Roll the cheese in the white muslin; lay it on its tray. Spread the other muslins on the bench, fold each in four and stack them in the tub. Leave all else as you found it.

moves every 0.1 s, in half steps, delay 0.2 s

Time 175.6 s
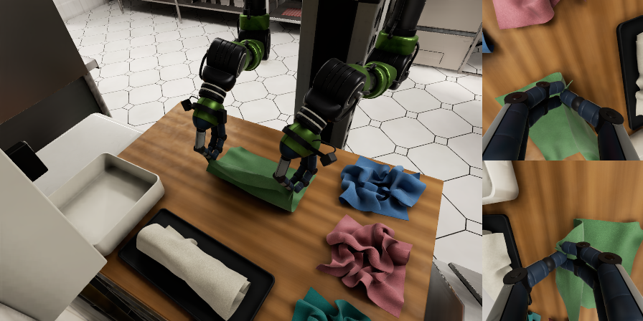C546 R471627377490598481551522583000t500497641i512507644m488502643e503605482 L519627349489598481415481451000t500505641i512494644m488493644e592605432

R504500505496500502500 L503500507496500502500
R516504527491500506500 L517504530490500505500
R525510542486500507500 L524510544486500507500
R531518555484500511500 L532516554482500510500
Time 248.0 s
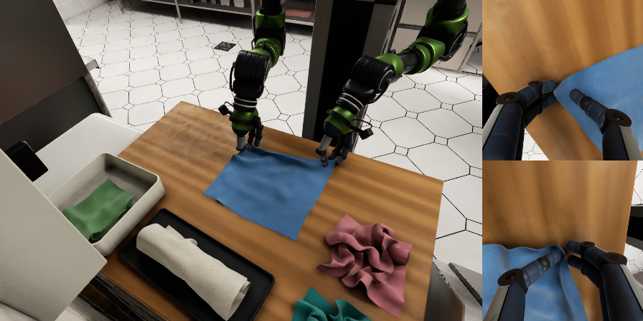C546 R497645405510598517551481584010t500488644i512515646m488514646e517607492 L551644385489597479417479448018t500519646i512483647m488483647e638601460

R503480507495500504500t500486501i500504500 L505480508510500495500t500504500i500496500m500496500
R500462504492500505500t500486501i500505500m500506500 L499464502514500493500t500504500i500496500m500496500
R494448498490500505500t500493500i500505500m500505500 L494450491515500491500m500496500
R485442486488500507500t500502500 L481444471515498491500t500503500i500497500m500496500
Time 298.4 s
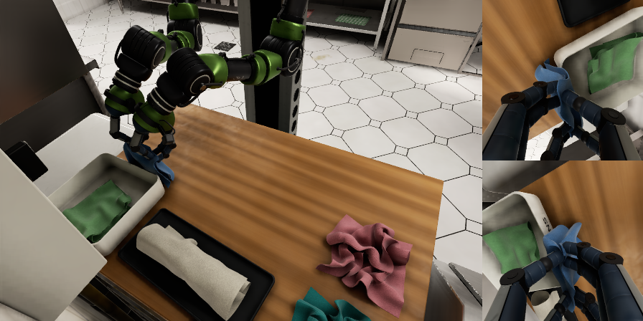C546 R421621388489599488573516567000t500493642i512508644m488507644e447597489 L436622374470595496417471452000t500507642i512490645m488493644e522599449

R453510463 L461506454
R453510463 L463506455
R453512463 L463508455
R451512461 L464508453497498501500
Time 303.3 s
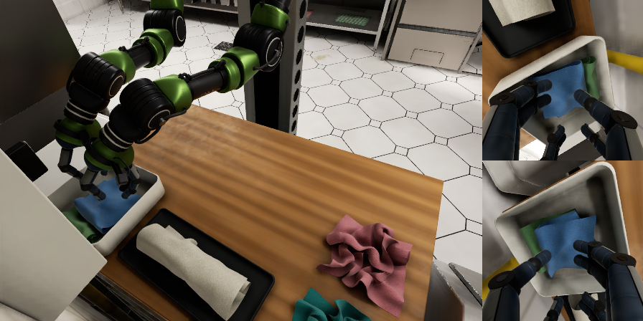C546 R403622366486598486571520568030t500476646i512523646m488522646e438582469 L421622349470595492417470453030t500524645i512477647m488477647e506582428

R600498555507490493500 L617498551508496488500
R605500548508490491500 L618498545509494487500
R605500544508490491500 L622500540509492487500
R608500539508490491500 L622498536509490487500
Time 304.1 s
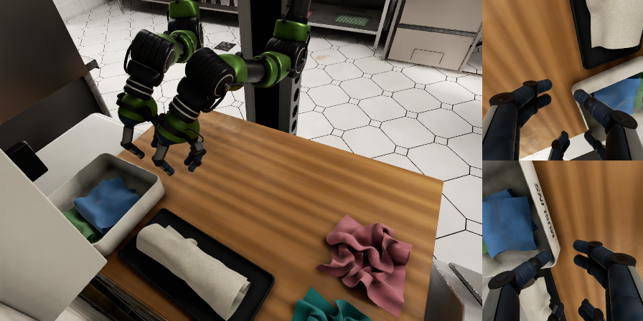C546 R435622381494599490564511576030t500476646i512523646m488522646e449593483 L458622364482598497418483445030t500524645i512477647m488477647e525598444

R611520512506488490500 L617520513509482487500
R604522508505488492500 L609522511506482487500
R588520504505490492500 L590520508505484489500
R567516503 L569516507504488491500
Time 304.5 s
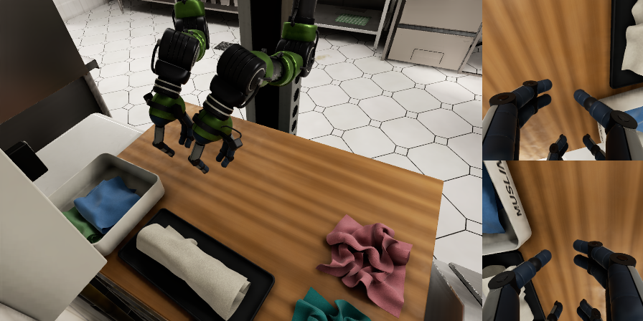C546 R453624384500600494559505581030t500476646i512523646m488522646e454594484 L477624367489599500422491438030t500524645i512477647m488477647e532602450

R541510503500496496500 L543508504503492495500
hold
hold
hold
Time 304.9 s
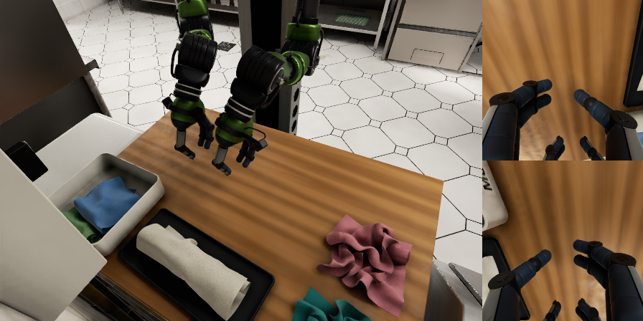C546 R463627384503600496556502583030t500476646i512523646m488522646e458594484 L488627368493600501426496432030t500524645i512477647m488477647e536603453

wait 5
R498498503
R497498505 B500502500
R493498507 B500503500
R492498509 B500505500
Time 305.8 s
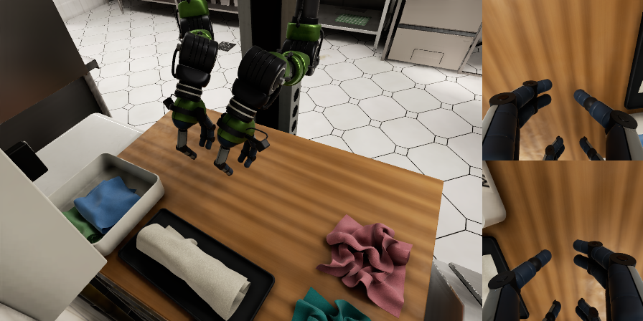C546 R464627384504600496556502583030t500476646i512523646m488522646e458594484 L489627368493600502427496432030t500524645i512477647m488477647e536603453

R489498510 B500506500
R485498512 B500507500
R481498511 B500508500
R477498514 B500510500
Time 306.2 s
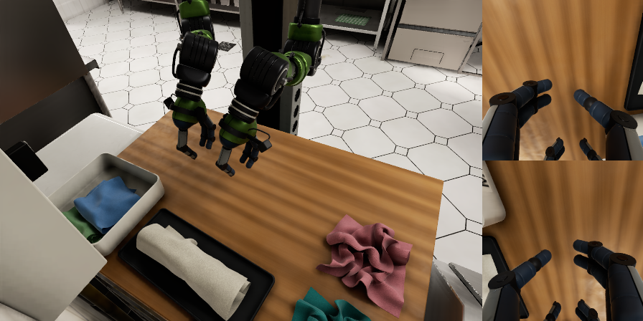C546 R464627384504600495556502583030t500476646i512523646m488522646e459594484 L490627367493600502427496432030t500524645i512477647m488477647e538603453

R476498515 B500512500
R475498517 B500512500
R471500519 B500513501
R467498522 B500514501
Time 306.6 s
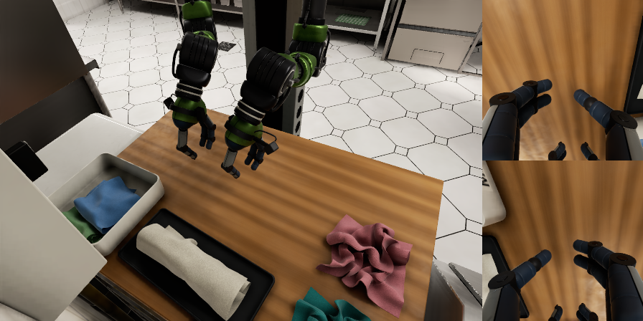C546 R464627384504600495556502583030t500476646i512523646m488522646e461595484 L493627365493600502427496432030t500524645i512477647m488477647e541603451

R464498522 B500516500
R466498523 B500516500
R463500524 B500516500
R463498524 B500517500
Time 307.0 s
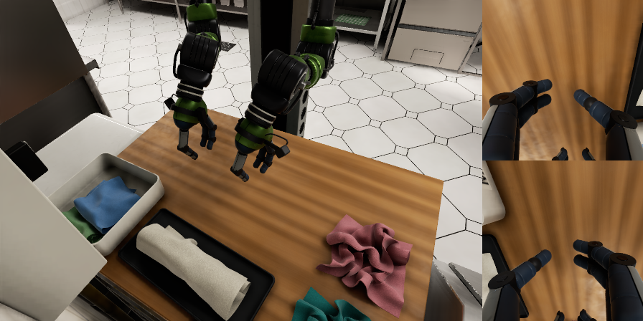C546 R465627384504600495556502583030t500476646i512523646m488522646e464597484 L499627362493600502427496432030t500524645i512477647m488477647e546603448

R460498525 B500518500
R459500526 B500518500
R460498525 B500517500
R459500526 B500517500
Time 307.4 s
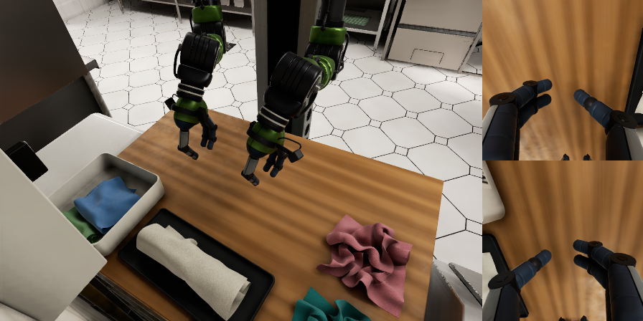C546 R465627384504600495556502583030t500476646i512523646m488522646e468598483 L505627359493600502427496432030t500524645i512477647m488477647e552603444

R458498525 B500518501
R459498526 B500518501
R460498525 B500517500
R463498524 B500516500
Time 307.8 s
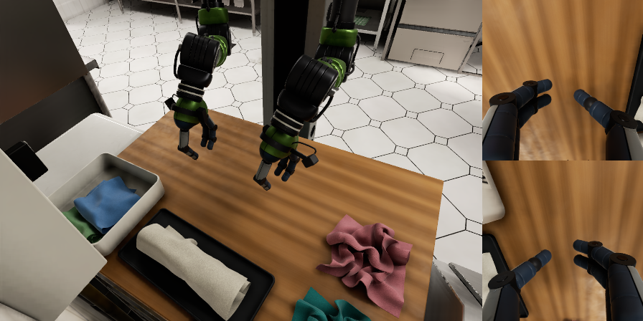C546 R465627384504600495556502583030t500476646i512523646m488522646e472600483 L511627355493600502427496432030t500524645i512477647m488477647e559603441

R463500524 B500515500
R464498522 L498498503 B500515500
R467498522 B500514500
R468500520 B500513500
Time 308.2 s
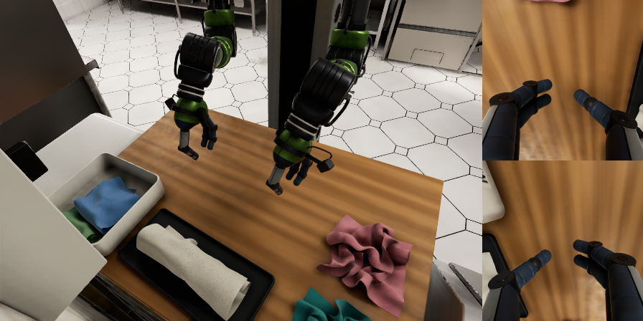C546 R465627384504600495556502583030t500476646i512523646m488522646e476601482 L518627352493600502427496432030t500524645i512477647m488477647e565603438

R474500519 B500512500
R475500517 B500511500
R478498516 B500509501
R479498515 B500508501
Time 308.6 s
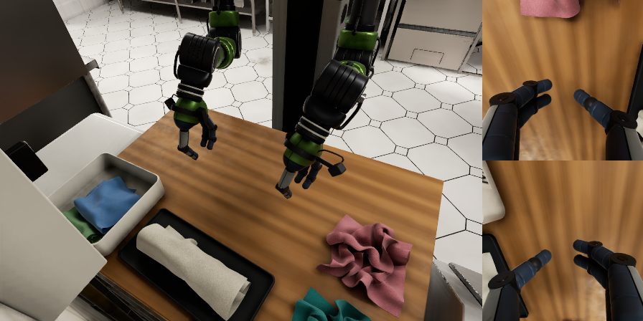C546 R465627384504600495556502583030t500476646i512523646m488522646e480602482 L522627349493600502427496432030t500524645i512477647m488477647e569603435

R482498513 B500507500
R485498512 B500505499
R490498508 B500503500
B500502500
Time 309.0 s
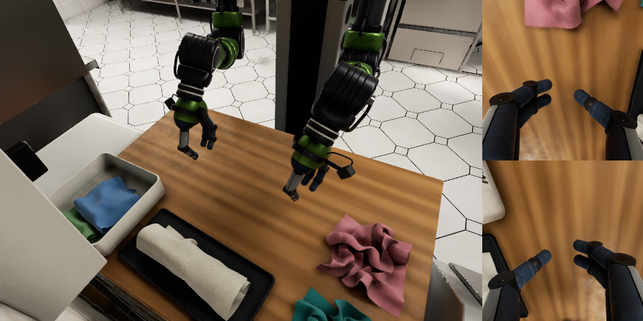C546 R465627384504600495555502583030t500476646i512523646m488522646e482602482 L525627348493600502427496432030t500524645i512477647m488477647e572603433

R495500504
R498500503
hold
hold
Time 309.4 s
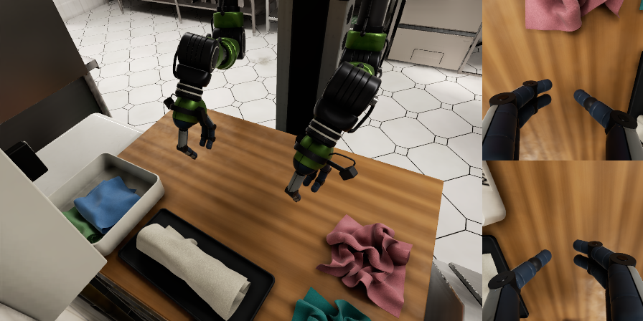C546 R464627384504600495556502583030t500476646i512523646m488522646e483602482 L526627347493600502427496432030t500524645i512477647m488477647e573603433

R492496502500506500500
R482494498500512500500t500499500i500501500m500501500
R466490495503522499500
R452486493503530499500i500501500m500502500
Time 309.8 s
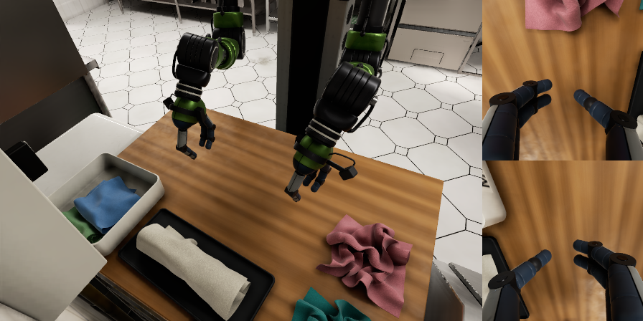C546 R463627384504600496557502582030t500476646i512523646m488522646e483602482 L526627347493600502427496432030t500524645i512477647m488477647e573603433

R442484491504538500500i500501500
R436484492504542500500t500499500i500501500
R434484491504544500500i500501500m500501500
R433486490504546500500t500499500i500501500m500501500
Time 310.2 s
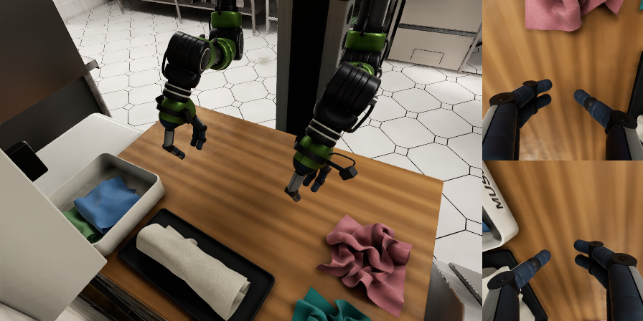C546 R456625383503600497569500572032t500475646i512524647m488524646e481601478 L526627347493600502427496432030t500524645i512477647m488477647e573603433

R434488488504546500500i500501500
R434490488504546500500t500499500i500501500m500501500
R433492490504546500500i500501500
R435494489504546500500t500499500i500501500m500501500
